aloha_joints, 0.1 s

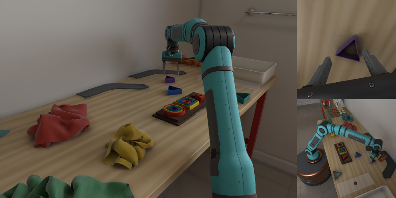R joints 63 31 68 0 81 17, 474 -796 57, 0 0 -100, 98 18 0, 69. Camera 161 527 462, 29 -87 -39, -94 -33 3
[1.093, 0.541, 1.186, 0.002, 1.411, 0.299, 0.62]

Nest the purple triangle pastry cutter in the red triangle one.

[1.092, 0.543, 1.215, 0.001, 1.382, 0.299, 0.60]
